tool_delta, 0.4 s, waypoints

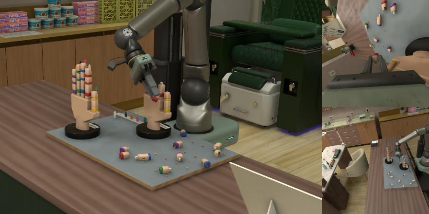R -4 483 1649, 46 70 -55, -24 69 68, 18. Base. Camera 670, 1 30 95, 100 -3 0

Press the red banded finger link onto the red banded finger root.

R478495469503501552482 B500500500
